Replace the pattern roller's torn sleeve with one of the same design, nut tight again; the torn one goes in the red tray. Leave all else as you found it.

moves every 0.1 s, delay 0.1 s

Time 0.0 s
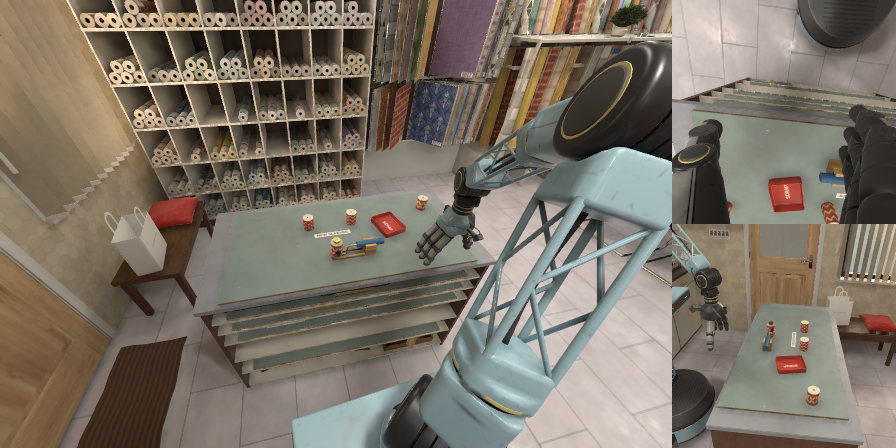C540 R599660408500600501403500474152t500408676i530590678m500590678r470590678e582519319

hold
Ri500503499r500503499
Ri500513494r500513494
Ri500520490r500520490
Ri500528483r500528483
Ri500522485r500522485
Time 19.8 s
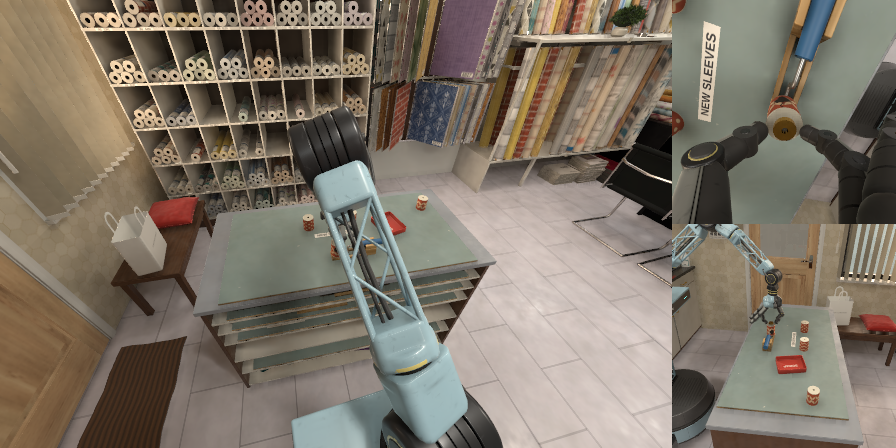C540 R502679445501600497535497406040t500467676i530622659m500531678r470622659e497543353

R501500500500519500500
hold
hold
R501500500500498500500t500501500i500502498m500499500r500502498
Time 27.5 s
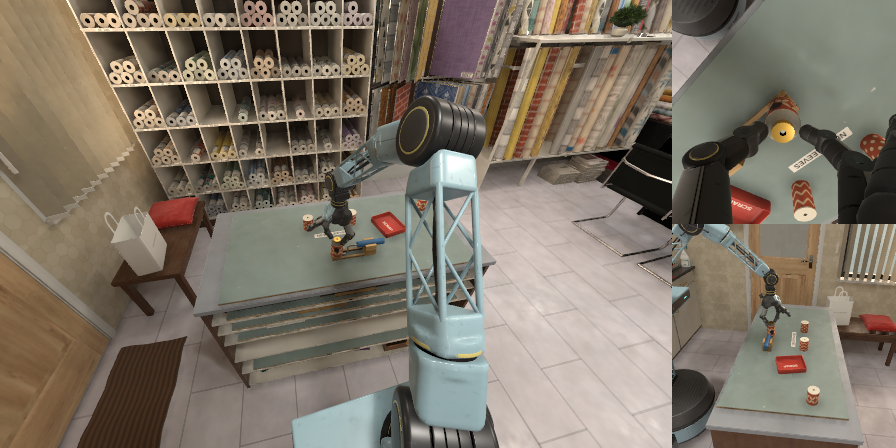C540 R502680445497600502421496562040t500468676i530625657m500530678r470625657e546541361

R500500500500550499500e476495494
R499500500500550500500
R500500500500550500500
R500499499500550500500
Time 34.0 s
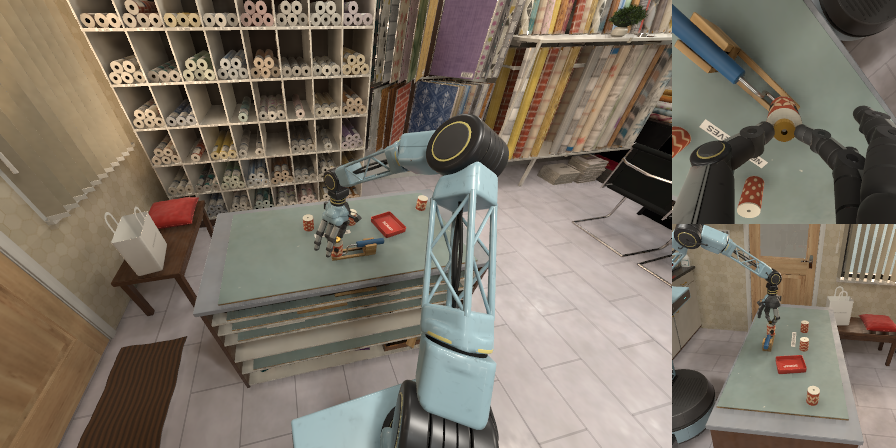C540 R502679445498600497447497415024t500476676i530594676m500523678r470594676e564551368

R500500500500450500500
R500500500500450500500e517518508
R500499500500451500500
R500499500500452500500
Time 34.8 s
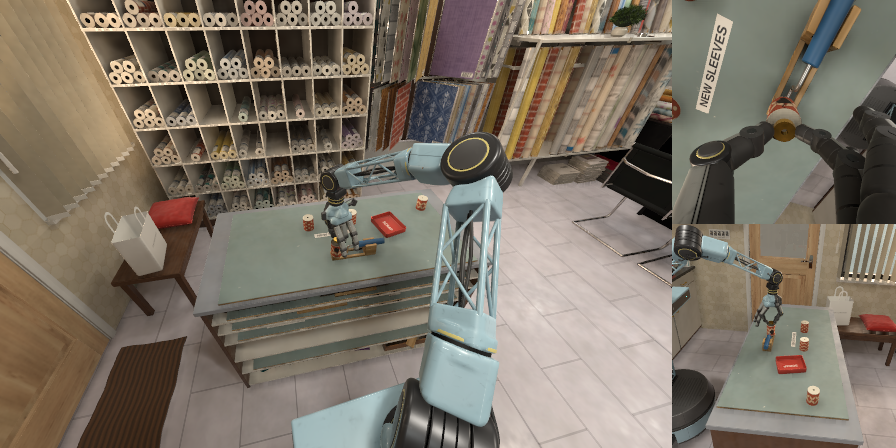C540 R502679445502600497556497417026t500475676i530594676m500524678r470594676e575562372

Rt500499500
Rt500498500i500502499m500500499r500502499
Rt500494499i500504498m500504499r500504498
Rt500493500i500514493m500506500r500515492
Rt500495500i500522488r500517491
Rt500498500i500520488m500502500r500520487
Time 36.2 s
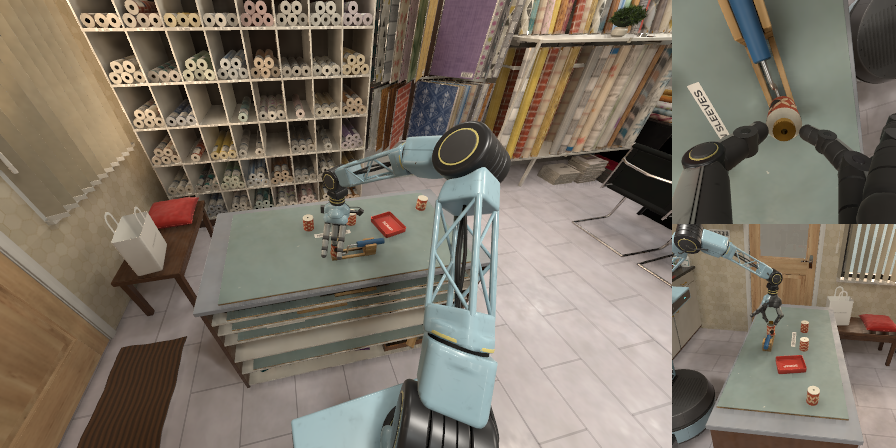C540 R502679445499600497474497404039t500468676i530623658m500530678r470621660e568555370

R500500500500549500500e485487493
R500500500500550500500r500503497
R501500500500550500500
R500499500500550500500
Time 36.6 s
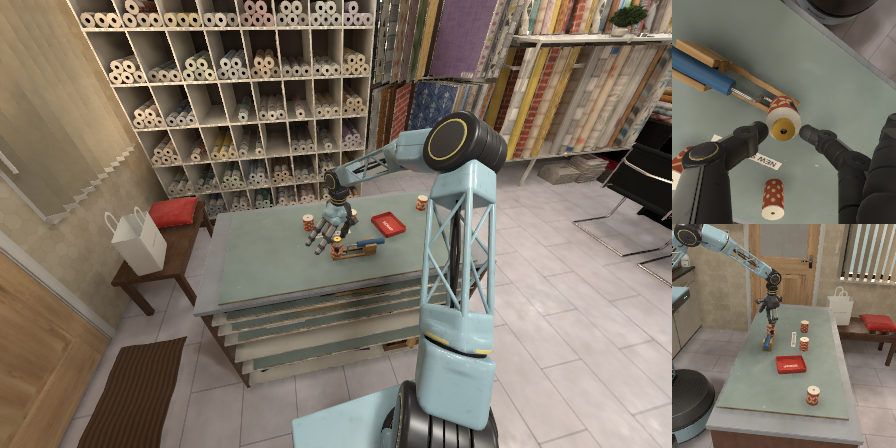C540 R502679445497600498417496444039t500468676i530623658m500530678r470625657e561549366

R500499500500550500500
R500499500500551500500
R500500499500551500500
R500500499500550499500
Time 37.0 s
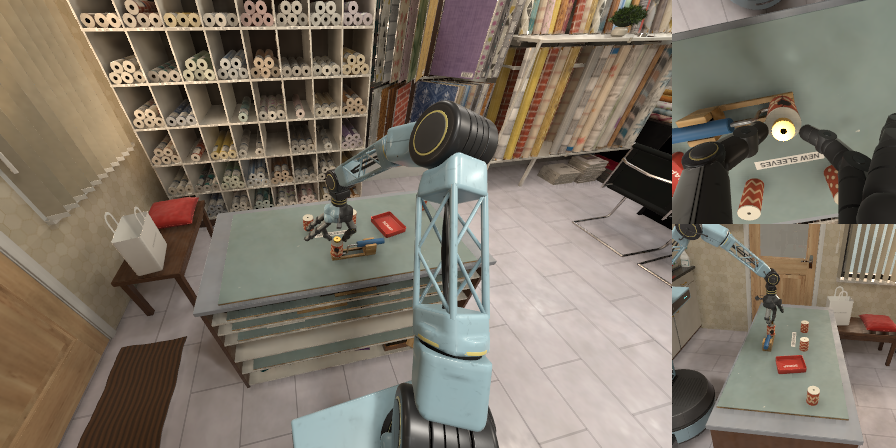C540 R502679445496600500401496513039t500468676i530623658m500530678r470625657e552543363

R500500499499550499500e478492493
R500499500500550500500
R500500500500550500500
R500500500500550499500
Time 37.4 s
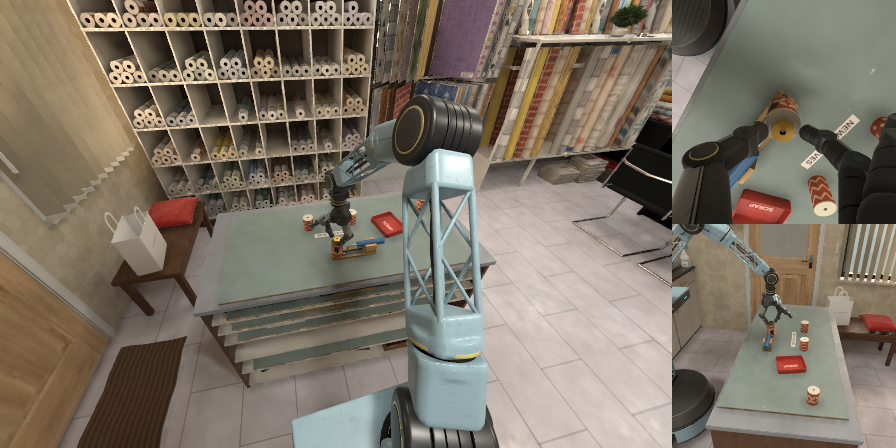C540 R502679445497600502435497576039t500468676i530623658m500530678r470625657e542539360

R499499500500550499500
R500499500500550499500
R500500499500551500500
R500500500500551500500
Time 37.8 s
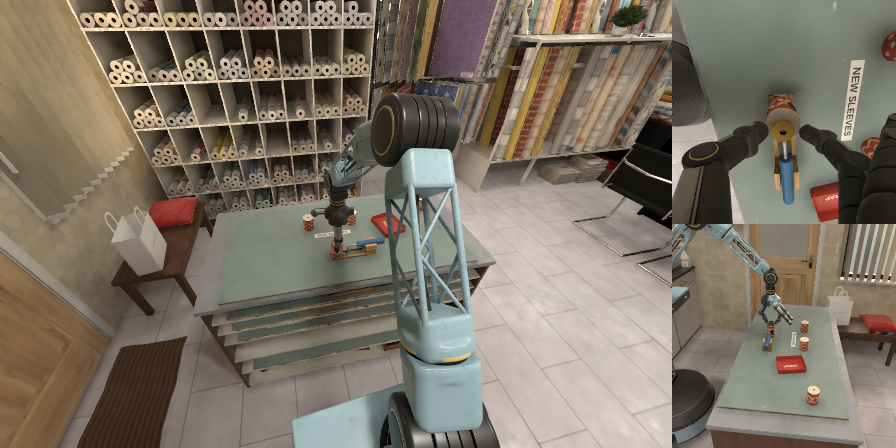C540 R502679445500600503501497600039t500468676i530623658m500530678r470625657e531537357

R500500500500550499500
R500499500500550499500
R499500500500550499500e478502497
R500500500500550499500
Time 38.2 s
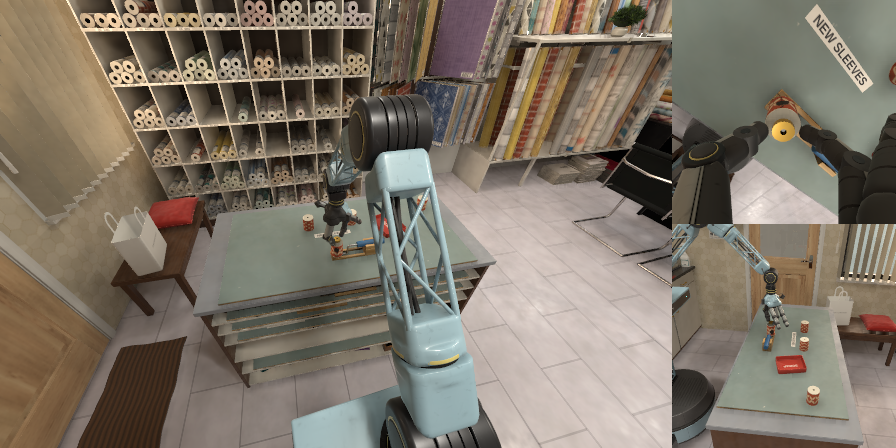C540 R502679445502600502567497574039t500468676i530623658m500530678r470625657e520537355

R500501500500550499500
R500501500500550499500
R500500500500550499500
R501499501500551499500
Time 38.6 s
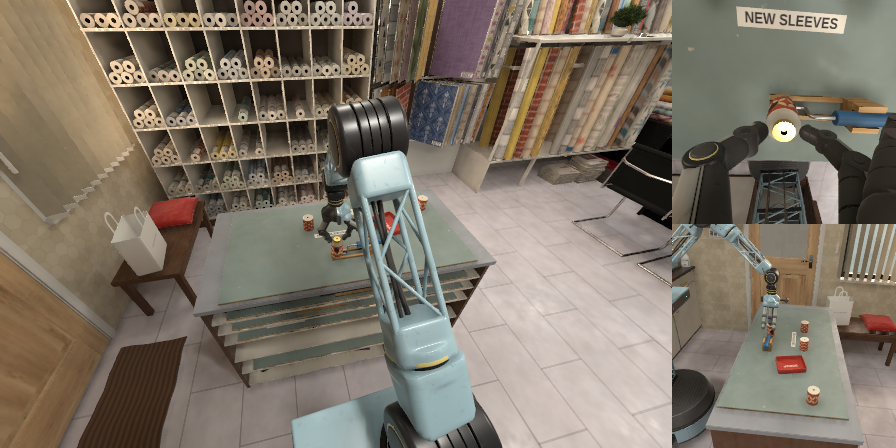C540 R502679445503600500599497511039t500468676i530623658m500530678r470625657e512539354

R500499501500551500500
R500500500500551500500
R500501500500552499500
R500500500500552499500
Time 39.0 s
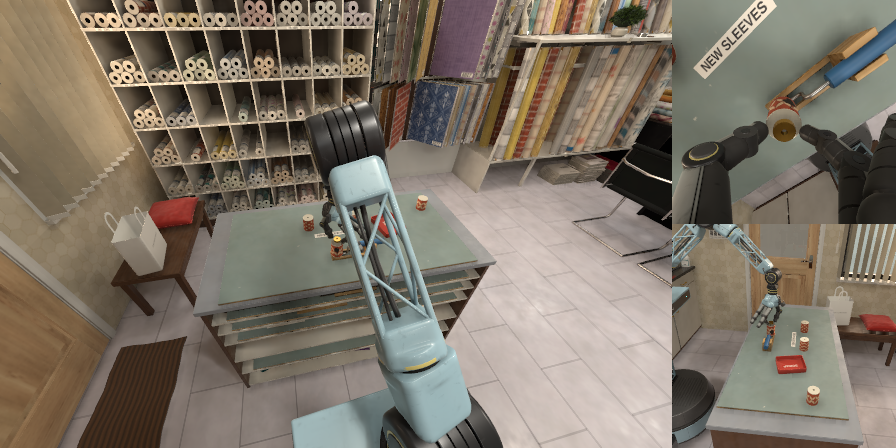C540 R502678445502600498581497442039t500468676i530623658m500530678r470625657e503541353

R500500500500552499500e483507498
R501500500500540500500
R501500500500519500500
R500500500500504500500
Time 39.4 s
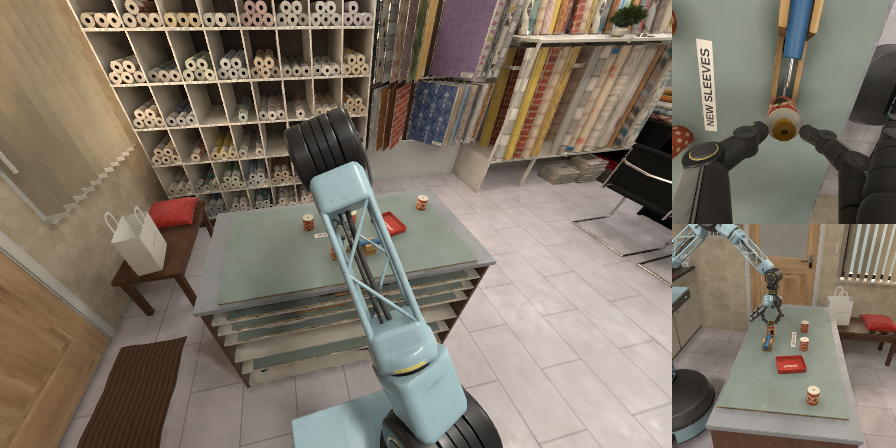C540 R502678445501600497525497403039t500468676i530623658m500530678r470625657e496544352

hold
Rm500501500
Rt500504500m500497500
R500500500500498500500t500505500m500494500
Rm500490500
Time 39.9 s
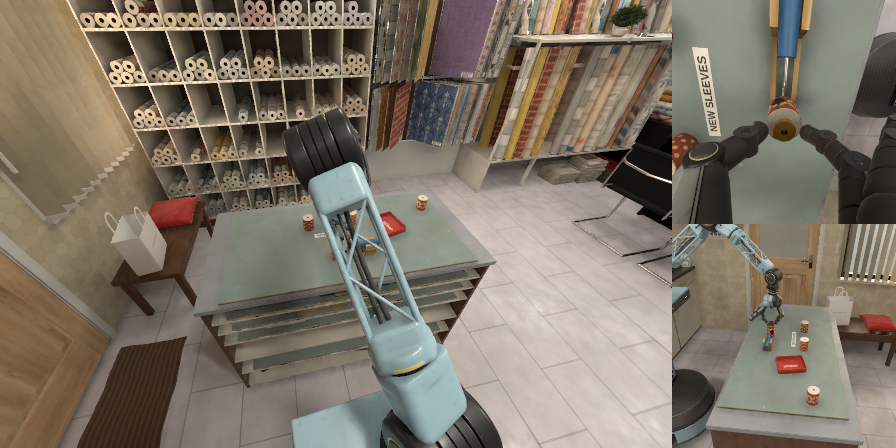C540 R502678445500600497521497402039t500468676i530623658m500530678r470625657e495544352

Rt500505500m500496500
Rt500505500m500500501
Rt500501500m500502500
Rt500502499i500500499m500493498r500498502
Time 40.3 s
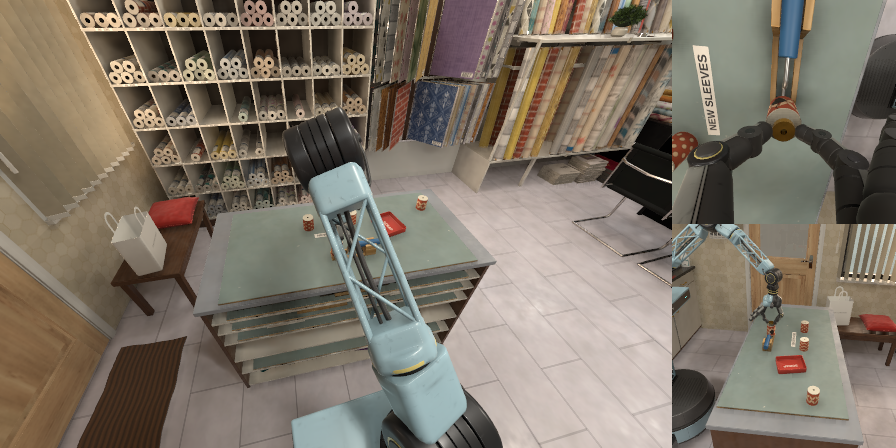C540 R502679445501600497523497403028t500474676i530623658m500525678r470625657e495544352

R500500500499499500500t500505498i500497503m500485496r500493506
R500500500500487500500t500510496i500493506m500483494r500493506
R500499500500467500500i500492506m500486495r500492506
R500499500500453500500t500511496i500491506m500486495r500492506
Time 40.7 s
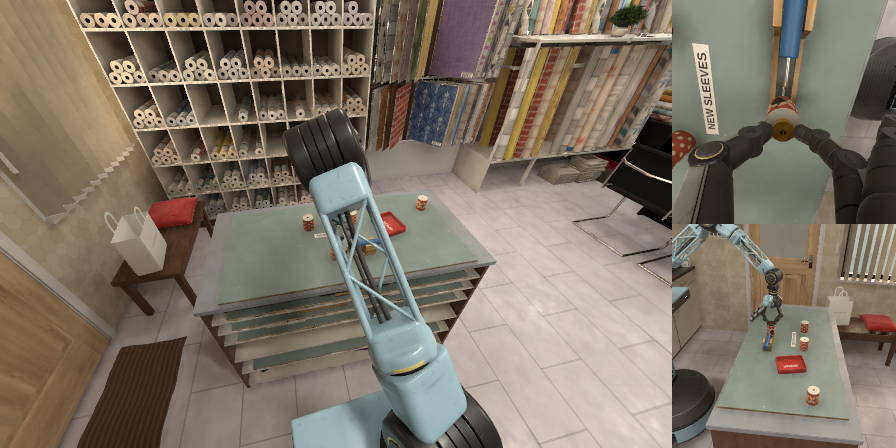C540 R502679445501600496529496404024t500474675i530619662m500522677r470620661e496544352

R500499500500449500500i500493505r500492506
R500500500500449501500t500510497i500492505r500492505
R500499499500448501500i500492505r500492505
R500499500500448501500i500493504r500492505
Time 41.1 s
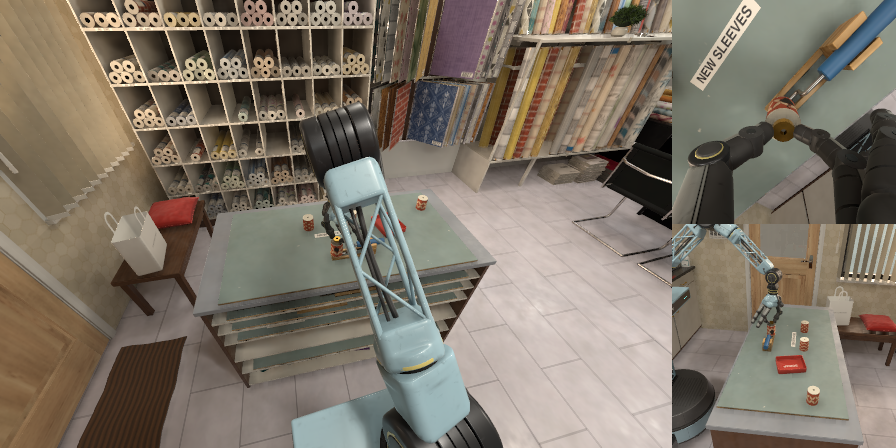C540 R502679445503600498583496445024t500475675i530609669m500522677r470610668e503541353

R500499500500448501500i500494503r500492505
R500499499500449501500i500495502r500492504
R500499499500449501500i500495502
R500499500500449501500i500495502r500496502e526495503
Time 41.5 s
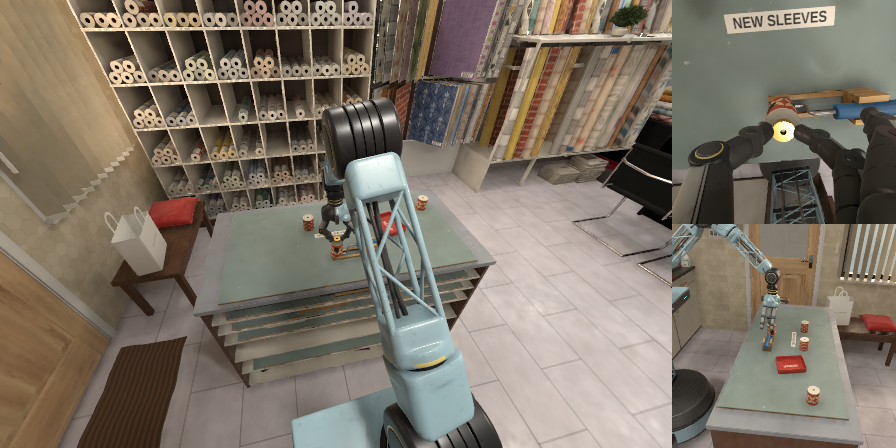C540 R502679445504600500599496516024t500475675i530601674m500522677r470601674e511539354

R500500500500449501500i500496502r500496502
R501500500500450501500
R500499499500451501500
R500499499500451501500
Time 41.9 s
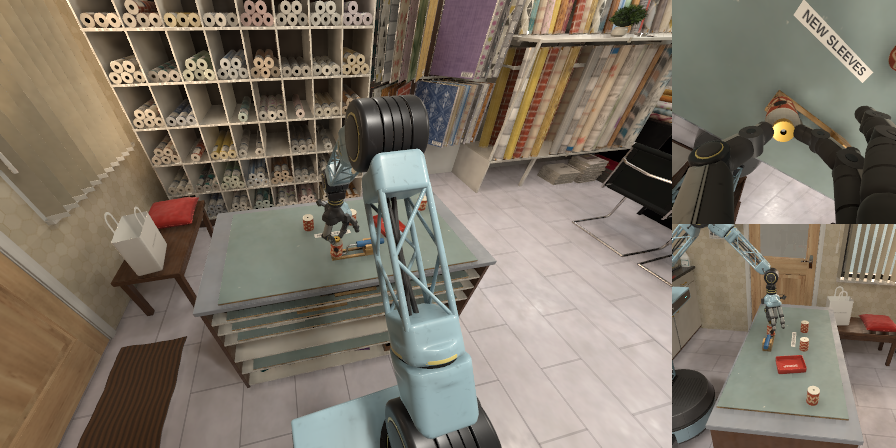C540 R502679445502600503563497578024t500475675i530596676m500522677r470595676e521537356

R500499500500451501500
R501499500500451500500
R501500500500451500500
R500500500500450501500e529504507
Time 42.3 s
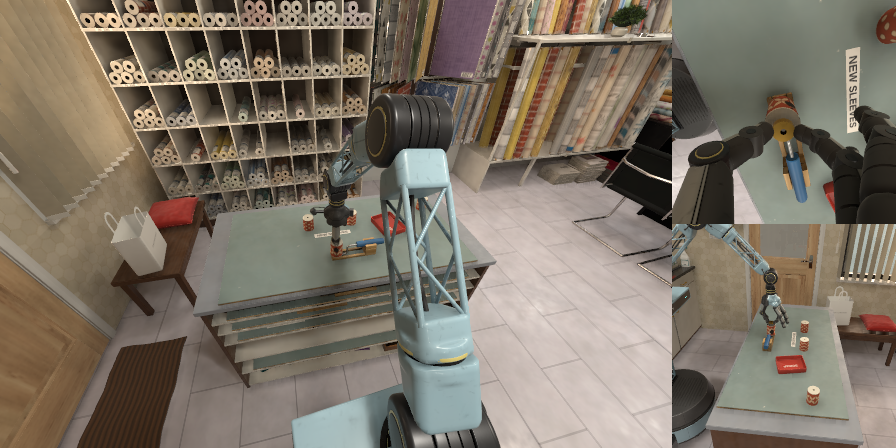C540 R502679445500600503498497600024t500475675i530595676m500522677r470595676e531537357

R500499500500451501500
R501499500500451501500
R500499500500451500500
R500499500500451500500
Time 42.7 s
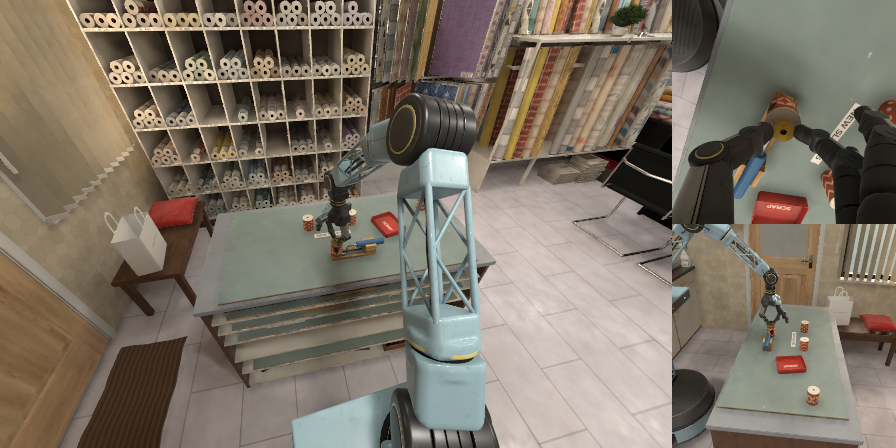C540 R502679445498600503433497574024t500475675i530595676m500522677r470595677e542539360

R500500500499451500500
R500500500499451501500e527513509
R500499500500451501500
R501499500500451501500
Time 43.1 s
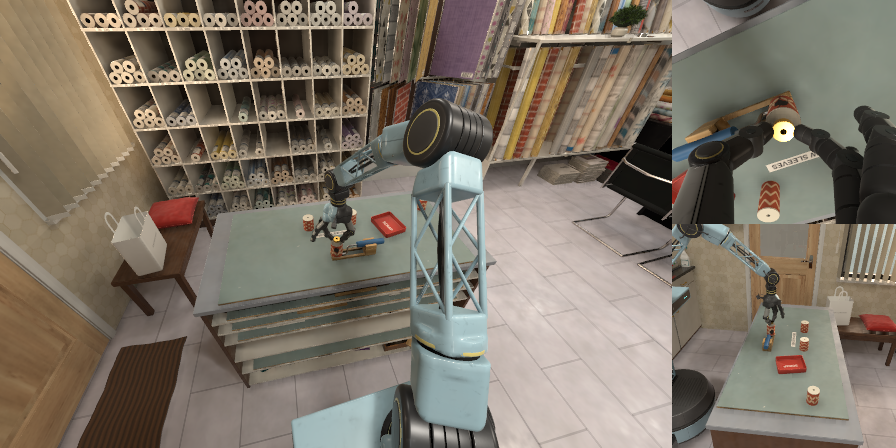C540 R502679445497600500401497514024t500475675i530595676m500522677r470595677e552543363

R500499500500450500500
R500500501500450500500
R500499501500451500500e522515508
R500498500500451500500
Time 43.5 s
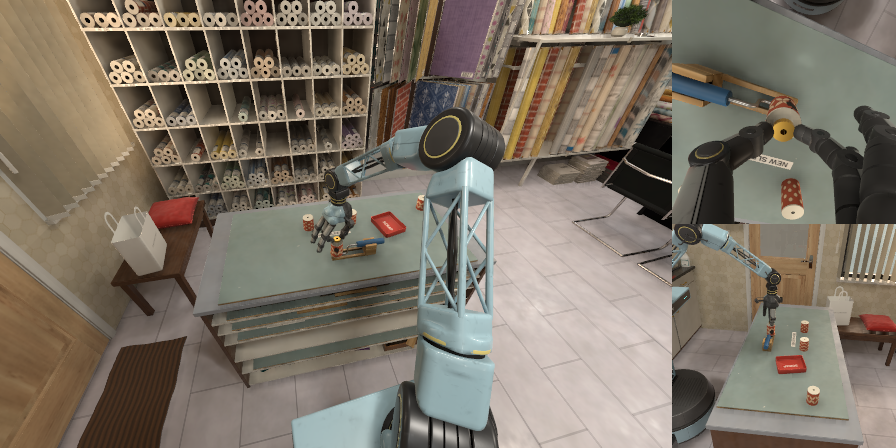C540 R502679445497600498416497446024t500475675i530595676m500522677r470595677e560548366

R500498500500451501500
R500498500500451501500
R500499499500451500500
R500498500500463500500
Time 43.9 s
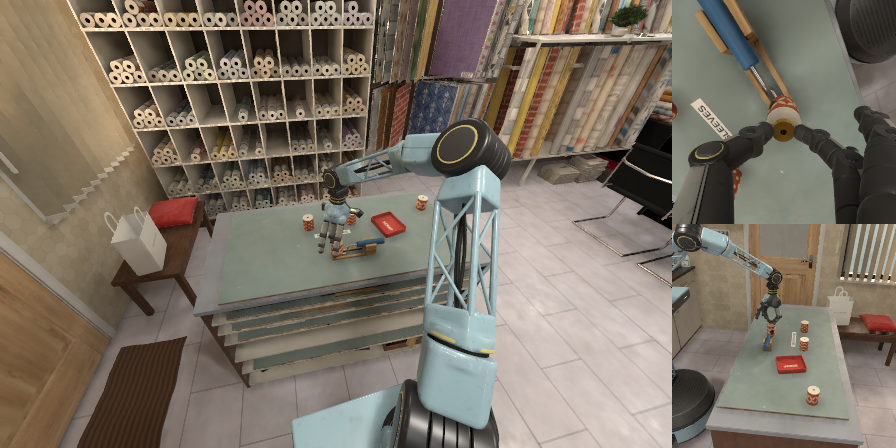C540 R502678445499600496471496404024t500475675i530595676m500522677r470595677e568554369

R499496500500482500500
R500496500
hold
R500499500
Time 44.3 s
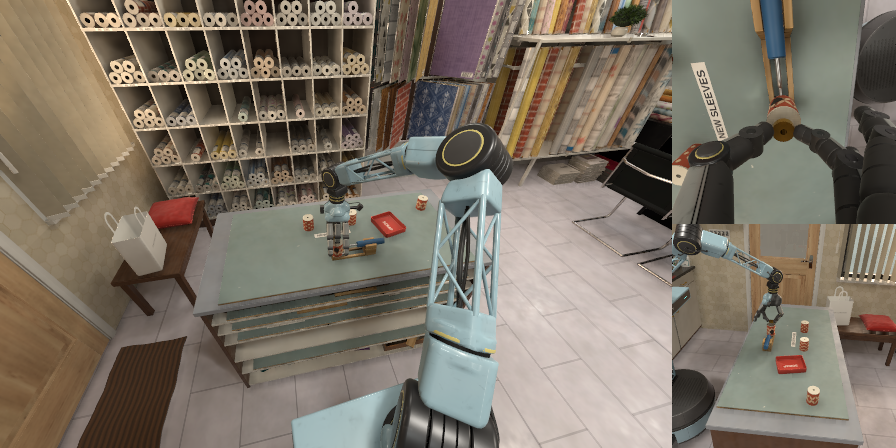C540 R502677445500600496505496400024t500475675i530595676m500522677r470595677e571557370

hold
hold
hold
R497492497
R493484492500499500500
